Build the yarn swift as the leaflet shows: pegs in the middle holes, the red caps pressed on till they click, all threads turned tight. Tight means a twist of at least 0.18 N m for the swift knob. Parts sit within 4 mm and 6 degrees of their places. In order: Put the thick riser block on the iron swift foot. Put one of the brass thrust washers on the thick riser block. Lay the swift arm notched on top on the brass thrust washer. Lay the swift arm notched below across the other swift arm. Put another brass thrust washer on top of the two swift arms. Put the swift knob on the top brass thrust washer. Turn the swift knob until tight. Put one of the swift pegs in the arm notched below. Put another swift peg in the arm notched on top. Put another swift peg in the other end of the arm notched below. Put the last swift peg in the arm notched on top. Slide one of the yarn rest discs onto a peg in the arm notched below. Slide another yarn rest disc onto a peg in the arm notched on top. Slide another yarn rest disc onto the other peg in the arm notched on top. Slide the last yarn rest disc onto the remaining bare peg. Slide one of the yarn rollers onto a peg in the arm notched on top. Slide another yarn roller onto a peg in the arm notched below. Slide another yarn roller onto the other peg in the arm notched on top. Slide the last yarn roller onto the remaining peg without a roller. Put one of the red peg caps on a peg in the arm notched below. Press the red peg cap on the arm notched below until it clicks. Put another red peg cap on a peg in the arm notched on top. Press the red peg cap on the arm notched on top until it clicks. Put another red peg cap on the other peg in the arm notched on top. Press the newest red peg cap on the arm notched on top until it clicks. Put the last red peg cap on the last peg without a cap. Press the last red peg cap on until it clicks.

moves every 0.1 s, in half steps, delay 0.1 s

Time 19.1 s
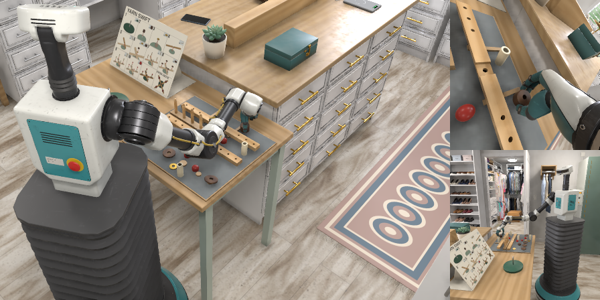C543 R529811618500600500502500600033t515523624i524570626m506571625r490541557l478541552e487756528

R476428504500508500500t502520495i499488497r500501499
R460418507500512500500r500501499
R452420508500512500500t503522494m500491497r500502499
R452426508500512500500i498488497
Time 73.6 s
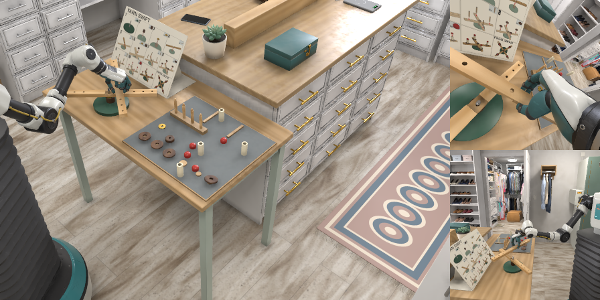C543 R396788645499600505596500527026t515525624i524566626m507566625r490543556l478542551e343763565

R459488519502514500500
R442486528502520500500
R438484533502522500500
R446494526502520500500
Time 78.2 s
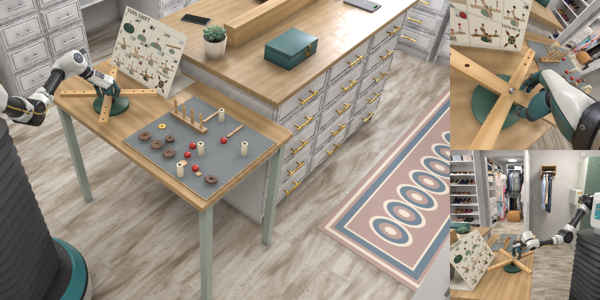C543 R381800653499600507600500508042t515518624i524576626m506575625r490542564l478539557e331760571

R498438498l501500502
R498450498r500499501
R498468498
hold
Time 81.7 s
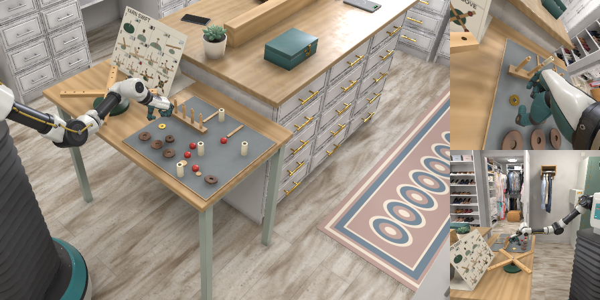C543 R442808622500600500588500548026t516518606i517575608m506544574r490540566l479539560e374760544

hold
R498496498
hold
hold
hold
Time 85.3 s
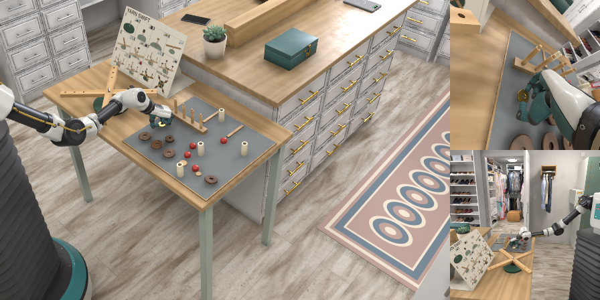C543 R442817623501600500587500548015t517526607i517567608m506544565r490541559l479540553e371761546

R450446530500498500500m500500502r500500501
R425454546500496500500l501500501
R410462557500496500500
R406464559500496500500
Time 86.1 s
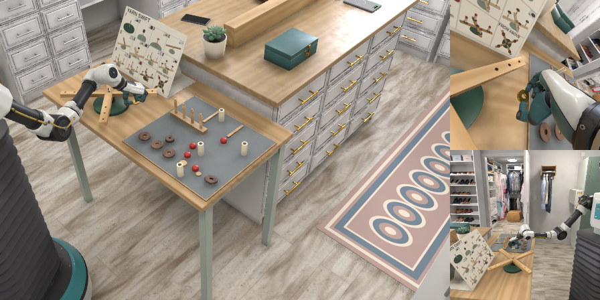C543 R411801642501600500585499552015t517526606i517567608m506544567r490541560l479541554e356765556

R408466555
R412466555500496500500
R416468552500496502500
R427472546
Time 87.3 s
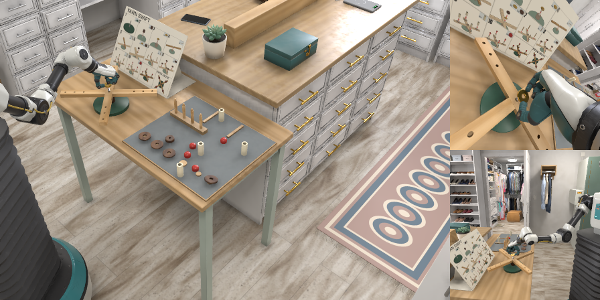C543 R380796661500600500583500556015t517526606i517567608m506544567r490541560l479541554e334759572

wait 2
R500508496
R500520496
R500526496
R498522498
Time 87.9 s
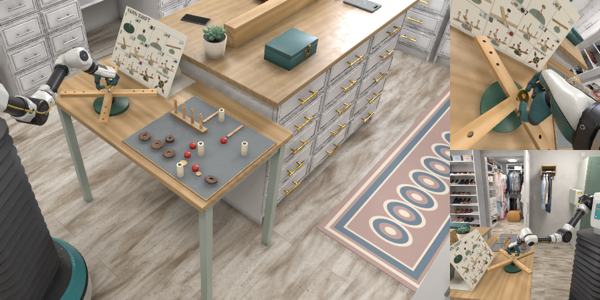C543 R380798661500600500583500556015t517526606i517567608m506544567r490541560l479541554e334759572

R498520498
R498518498
R498510498
hold
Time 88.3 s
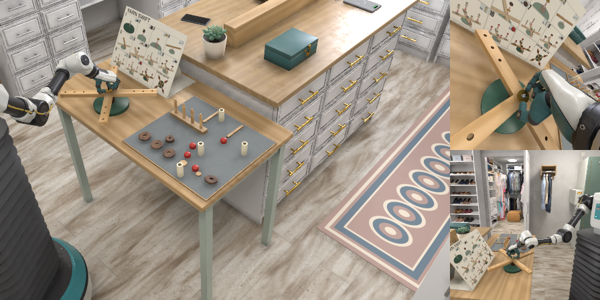C543 R381803661500600500583500556015t517526606i517567608m506544567r490541560l479541554e334760571

hold
Rt499500500
R498496498i500499500
R498494498t500499500i500501500
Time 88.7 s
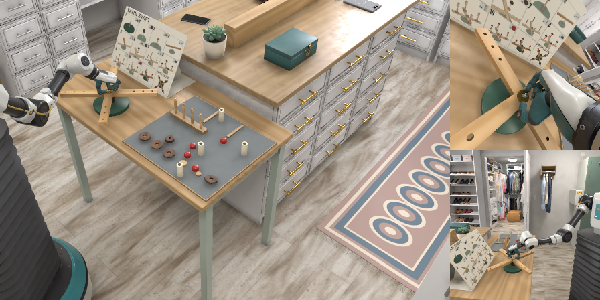C543 R381803661500600500583500556015t517525606i517567608m506544567r490541560l479541554e334760571

Rt500497500i499504500
Rt500494500i499506500
Ri499507500m500499503r500500502l500500502
Rm500499505r500498503l500499504
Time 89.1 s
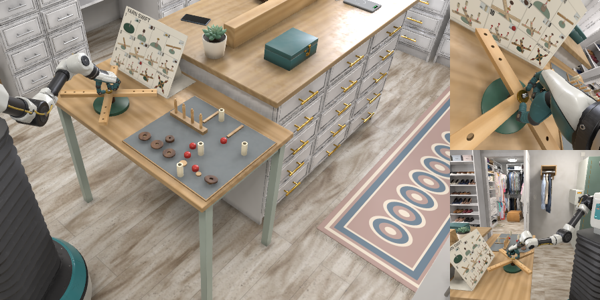C543 R381803661500600500583500556020t517522607i517570608m506544567r490541560l479541554e334760571

Rm500500505r500498503l500499504
Rm500500504r500499503l500499503
R498482498t499496501i499504500
R498460498l500500501
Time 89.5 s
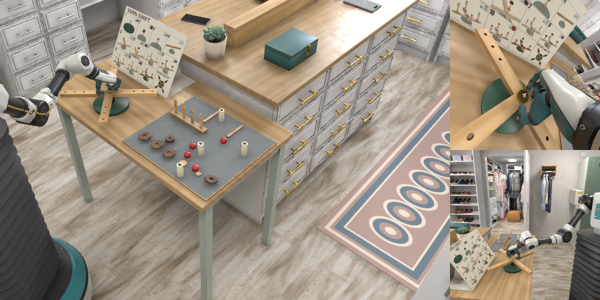C543 R381803661500600500583500556025t517519607i516575608m506544573r490539563l479539558e334760571

R509446487500504500500i500503500r500501502
R532446470500510500500t500499500
R556464450500518500500
R571488436500524500500
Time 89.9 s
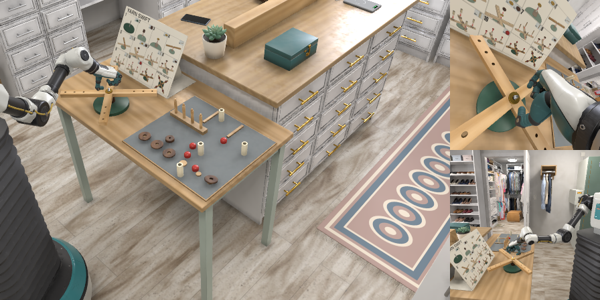C543 R383795658500600500585500553030t516515608i516578608m506543574r490540566l479539559e335760570

R577504430500526500500
R579508428500526500500
R579506428500526500500
R577506430500524500500
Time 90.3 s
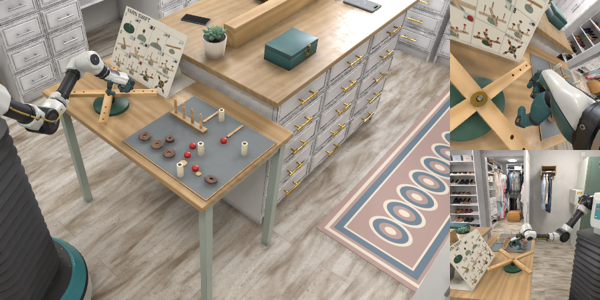C543 R399795645500600501593500537030t516515607i516578608m506543574r490540566l479539559e345764563

R577508430498524500500
R577508430498526498500
R579508430500526498500
R579508430500526500500
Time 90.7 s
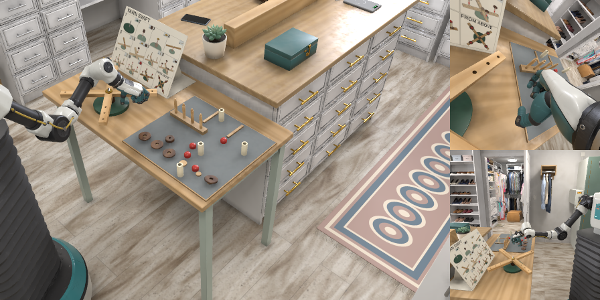C543 R416797631500600500598500520030t516515607i516578608m506543574r490540566l479539559e357765555

R579508428500526500500
R579508428500526500500
R577508430500526500500
R577506430500526500500
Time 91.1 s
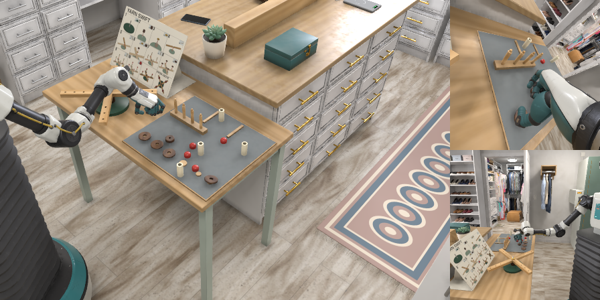C543 R433800616500600500600500502030t516515607i516578608m506543574r490540566l479539559e368763546

R571510434500524500500
R566512441500522498500
R547518456500516498500
R522524476
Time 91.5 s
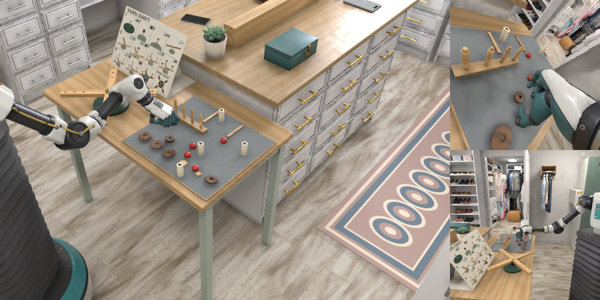C543 R449802603500600500599500484030t516515607i516578608m506543574r490540566l479539559e377759540

R504522494
R496510500
hold
hold
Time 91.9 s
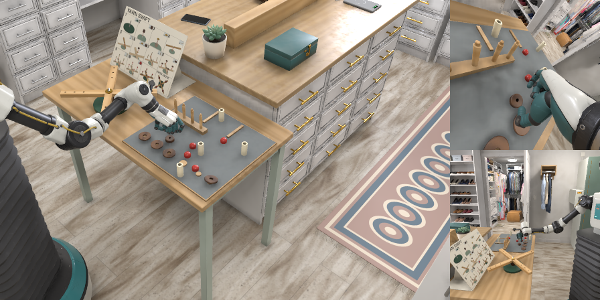C543 R452807600500600500598500481030t516515607i516578608m506543574r490540566l479539559e377759540

hold
hold
R498516498
R496536496
R496546496
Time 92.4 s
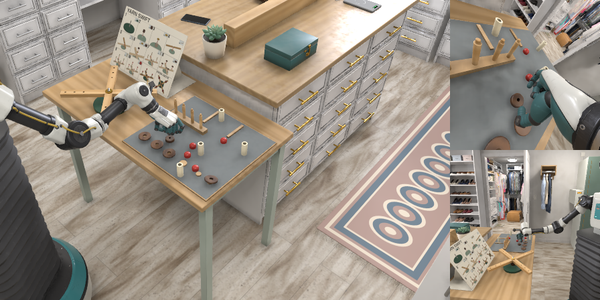C543 R452810600500600500598500481030t516515607i516578608m506543574r490540566l479539559e377759540

R498542498500500500500
R498534500
R496524500
R496510498
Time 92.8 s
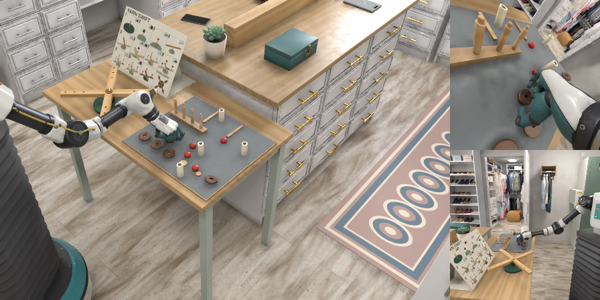C543 R452819600500600500598500481030t516515607i516578608m506543574r490540566l479539559e375760543

R498500498
hold
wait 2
Rt500504499i500495500
hold
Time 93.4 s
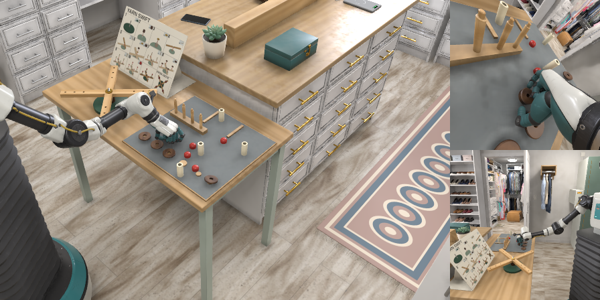C543 R452820600500600500598500481030t516515607i516578608m506543574r490540566l479539559e374760543

Ri500495500
Rt501505500i501495500
Rt501504500i501495500
Ri501495500
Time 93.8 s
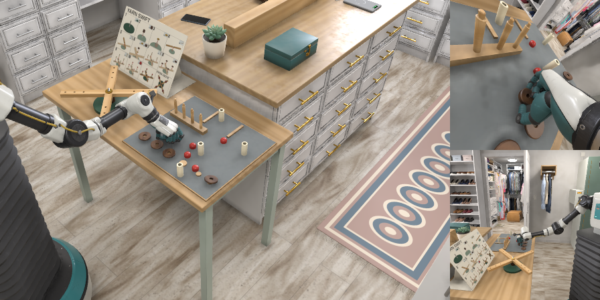C543 R452820600500600500598500481022t516521607i517572608m506543574r490540566l479539559e374760543

Rt500499500i500498499
Rt500503499i501495498m500500498r500500498l500500499
Rt500507497i501492496m500500497r500500497l501500497
Rt500509498m500500497
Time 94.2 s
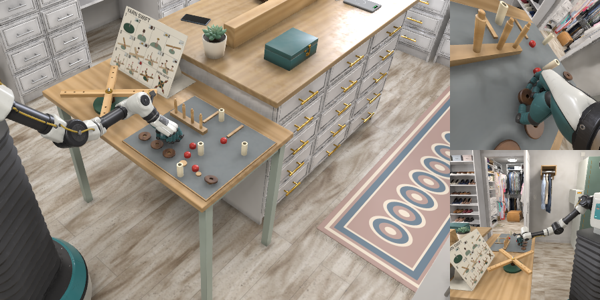C543 R452820600500600500598500481020t517521607i517569607m506543573r490540565l478539559e374760543

Rt500510498i501490497m500500497r500500497
Rt501509498m500500497r500500497l500500498
Rm500500497l500500498
Rm500500497r500500497l500500498
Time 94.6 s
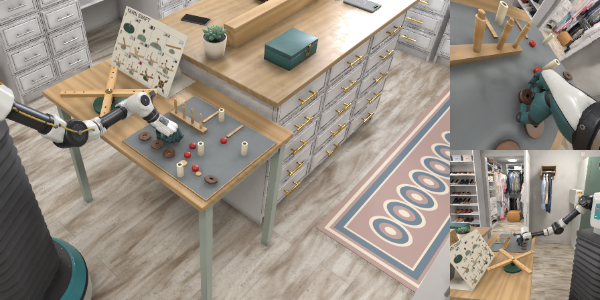C543 R452820600500600500598500481019t516522607i517569608m506544569r491540561l479540555e374760543

Rm500500497l500501498
R498494498m500500497r499500497l500501498
R498482498
R496466498t500509497m500501498r500501498l500501498
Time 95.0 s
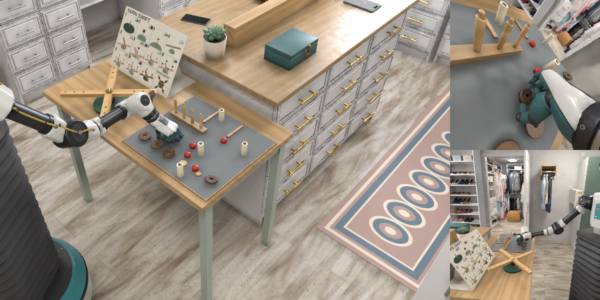C543 R452819600500600500598500481019t517523607i517569608m506544565r490540558l479540553e374760543

R484448505500494500500
R471442512500486500500
R449452522500474500500m500501499r499501499l500501499
R432468529500466500500
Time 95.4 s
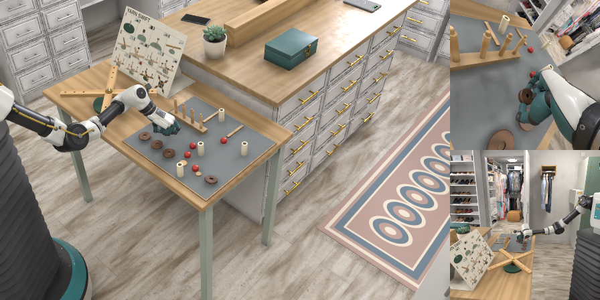C543 R448810602500600500599500488019t517523607i517569608m506545564r490541557l478541551e375761539

R424478534500464500500
R424480536500462500500r500502499
R424480536500462502500
R424480536500462502500
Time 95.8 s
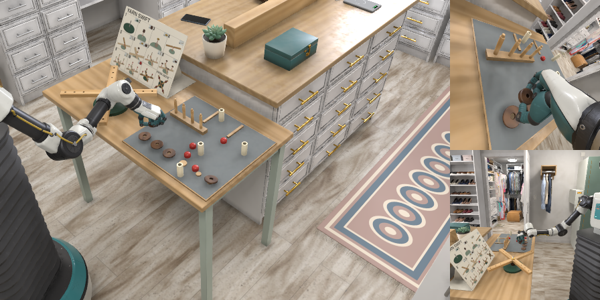C543 R433806609500600500599500514019t517523607i517569608m506545563r490543556l478542551e371766534

R426480534500464500500
R430480533500464500500
R444484526500472500500
R461488517500480500500
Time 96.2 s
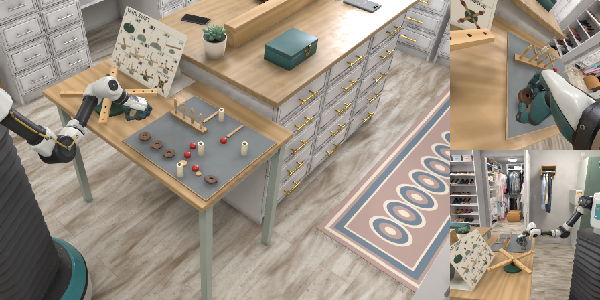C543 R418802616500600500592500539019t517523607i517569608m506545563r490543555l478542551e364769533

R479492508
hold
R498496500500500502500
hold
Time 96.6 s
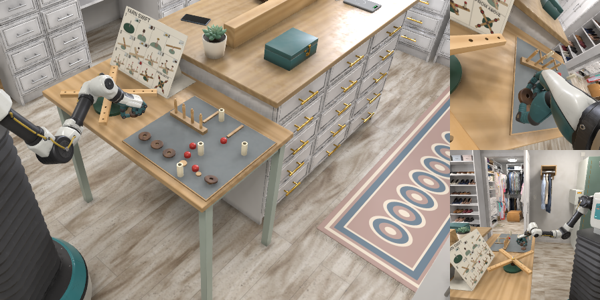C543 R415801618500600500590500545019t517523607i517569608m506545563r490543555l478542551e362771534

hold
hold
B503502500
B511506500
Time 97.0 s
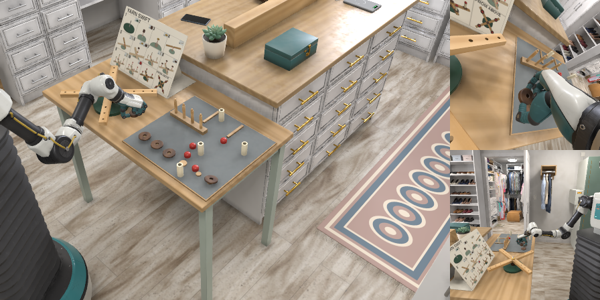C543 R415801618499600500589501545019t517523607i517569608m506545563r490543555l478542551e362770534

R496498502 B522512500
B531517500
B537520500
B540521500
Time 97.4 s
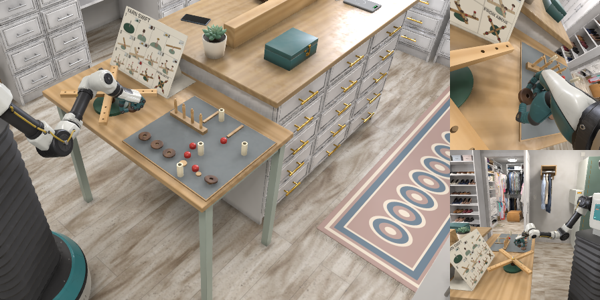C543 R411801629499600500589500545019t517523607i517569608m506545563r490543555l478542551e359770543

B538520500
B532517500
B521512500
B510506500
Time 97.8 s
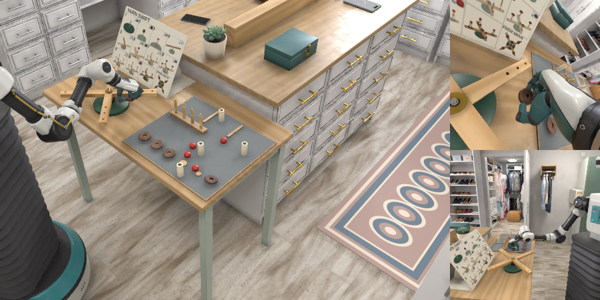C543 R406802646499600499589501545019t517523607i517569608m506545563r490543555l478542551e354770560

hold
hold
hold
hold
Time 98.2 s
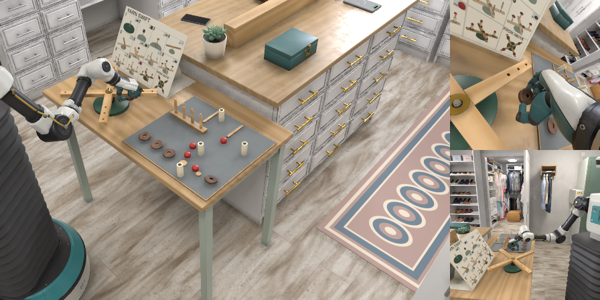C543 R406801646499600500590501545019t517523607i517569608m506545563r490543555l478542551e354770562

hold
hold
hold
hold
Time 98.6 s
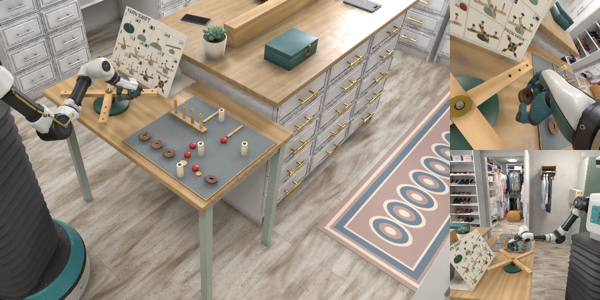C543 R406801647500600500589501545019t517523607i517569608m506545563r490543555l478542551e353770563

R490492503500494500500
R479488510500486500500
R465482519500478500500
R457478521500472500500
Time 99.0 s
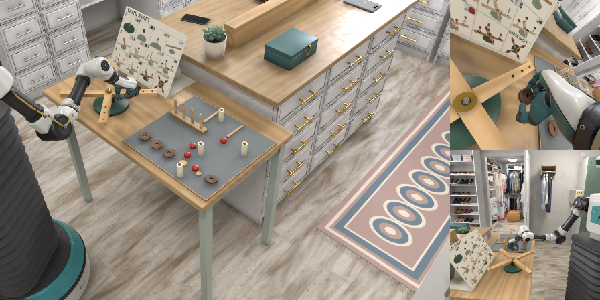C543 R404800648499600500586501550019t517523607i517569608m506545563r490543555l478542551e353771563

R454476524500468500500
R452476526502464500500
R450476528502464500500
R452476526500466500500
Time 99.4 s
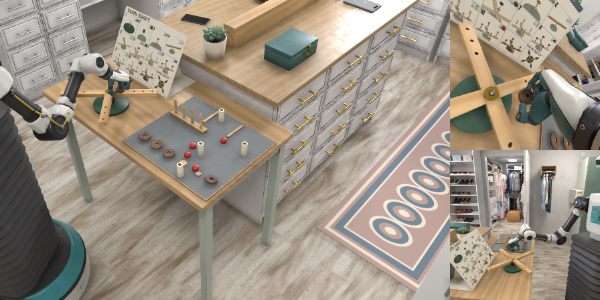C543 R394796653500600500572500569019t517523607i517569608m506545563r490543555l478542551e350772564

R452476526500466500500
R456478523500468500500
R461480521500472500500
R467484518500476500500
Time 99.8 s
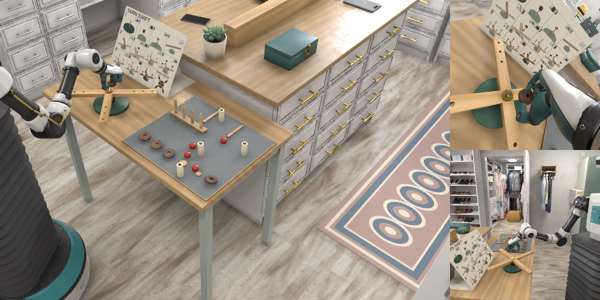C543 R385792658500600500554500584019t517523607i517569608m506545563r490543555l478542551e346772568

R473496514502482500500
R481508509502488500500
R488516503
R494516500500498500500
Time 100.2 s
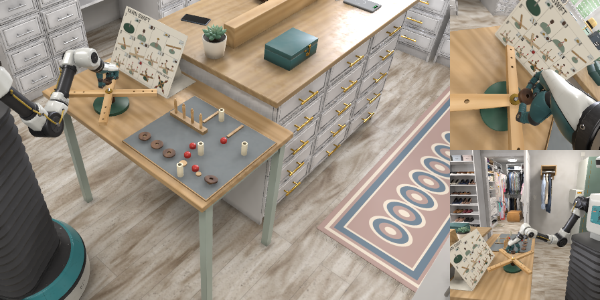C543 R380793661500600500544500590019t517523607i517569608m506545563r490543555l478542551e344772569

R498510498
hold
hold
hold
hold
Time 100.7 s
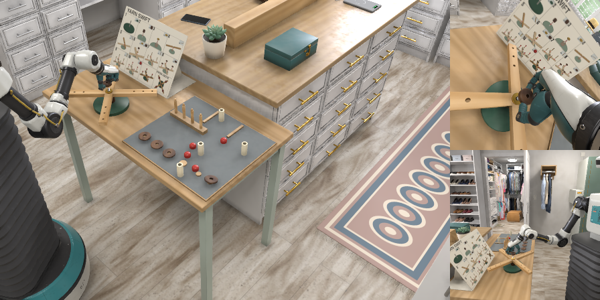C543 R380795661500600500544500590019t517523607i517569608m506545563r490543555l478542551e343773569

R498510502
R498522504
R498526502
R498520500
R498512500
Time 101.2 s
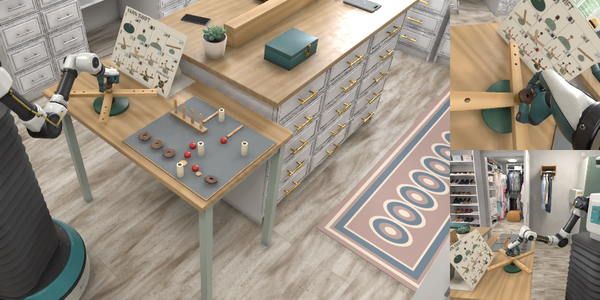C543 R380799662500600500544500590019t517523607i517569608m506545563r490543555l478542551e342773569

hold
R498498498
hold
hold
R498498498500510500500
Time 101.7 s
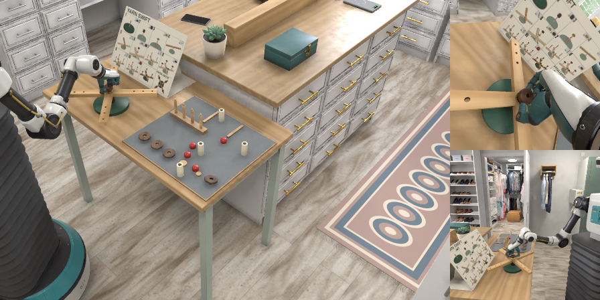C543 R380800662500600500544500590019t517523606i517569608m506545563r490543555l478542551e342773568

R498498498500524500500
R498498498500544500500
R498498498500564500500
R498498498498584500500
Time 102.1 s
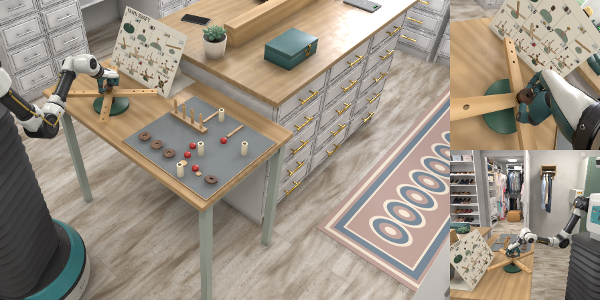C543 R380800662500600500558500582019t517523606i517569608m506545563r490543555l478542551e338774570

R498498498498600500500
R498498500500608498500
R498498500500610498500
R498498500500610500500
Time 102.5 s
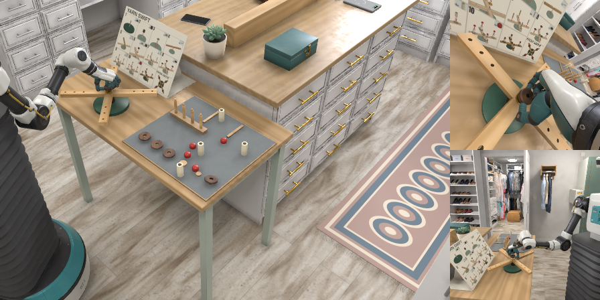C543 R380801662499600500596501528019t517523606i517569608m506545563r490543555l478542551e328771582

R498498500500610500500
R498498500498608500500
R498498500498608500500
R498498500500600500500
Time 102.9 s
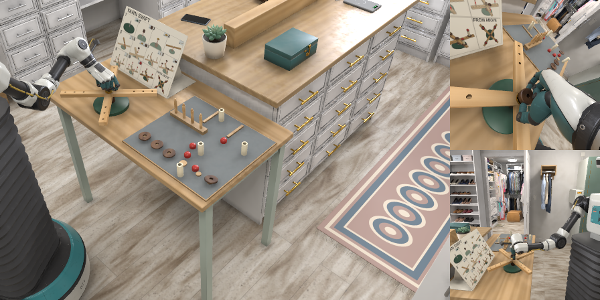C543 R380801662500600501588500453019t516523606i517569608m506545563r490543555l478542551e328760599

R498498500500588502500
R498498500500570502500
R500498498500540502500
hold
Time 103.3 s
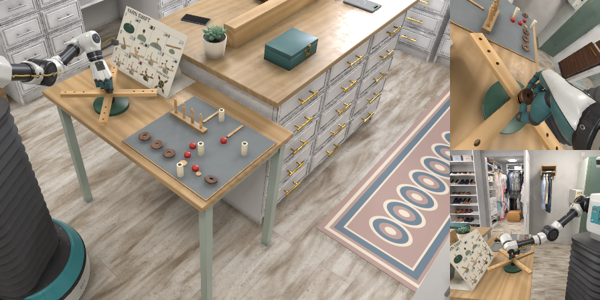C543 R380801662501600500543500410019t515523606i517570608m506545563r490543555l478542551e334743613

hold
R498498500500498502500t501507498i501491497
R498498500500494502500t501503499i501496499
R500498498500490502500t500499500i500501500
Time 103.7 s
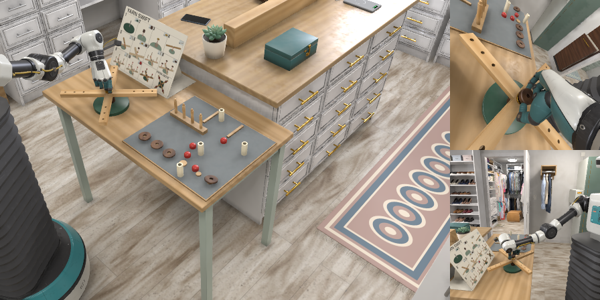C543 R380801662501600499538499408019t516523606i517570608m506545563r490543555l478542551e335741615

R500498498500484500500t500497500i500502500
R500498498500464500500t499495501i500504500
R498498498502440502500t498493501i499507500m500499504r500498504l500498503
R496496496502418502500t499495500i499506499m500500506l500499503
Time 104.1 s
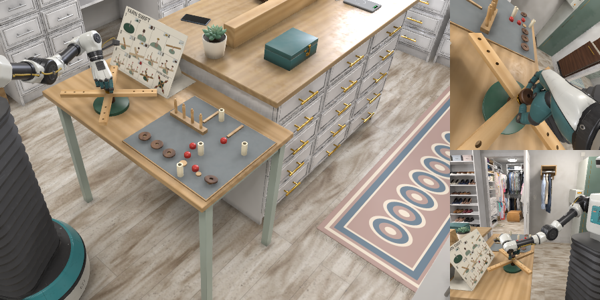C543 R380801662500600499551499414024t516520606i517573608m506545563r490543555l478542551e333745612

R496496496500404500500t501498500i500503500m500500506r500498507l501498506
R498496498500396498500m500500506r500500504l501499503
R500498498500396498500i500499500m500499505r500500504
R500498498500396498500m500499504r500500502l500500502
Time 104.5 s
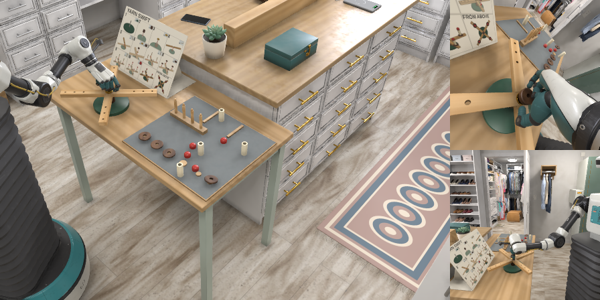C543 R380801662499600500592501461030t516516607i516578608m506545570r490541562l479540556e328762597

R500498498500394500500r500500502
R498496500502394500500r500500502
R498496500502396500500l500500502
R498496500500396500500r500499501
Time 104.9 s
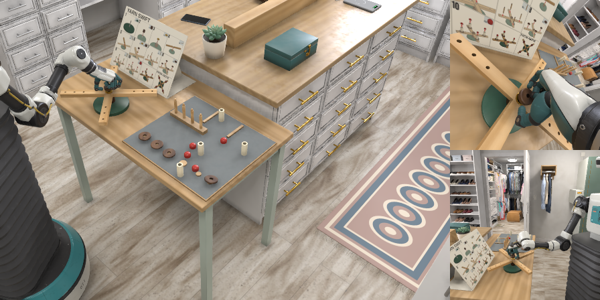C543 R380801662500600499594501535029t516516607i516577608m506544574r490541565l478540558e328772581

R498498500500394500500r500499501
R498498500500394502500l501499501
R498498500500394502500
R498498500500396502500
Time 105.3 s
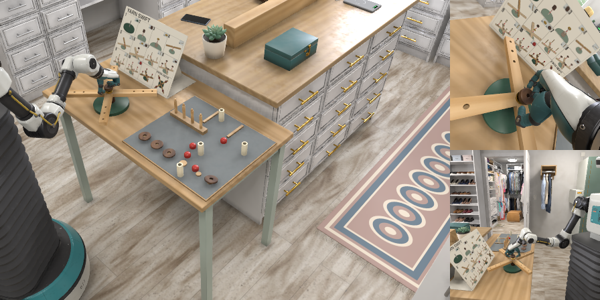C543 R380801662501600499545500589029t516516607i516577608m506544574r490540566l478539559e341773569

R498498500500396502500
R498498500500394504500
R498498500500396504500m500500501
R498496500500396502500
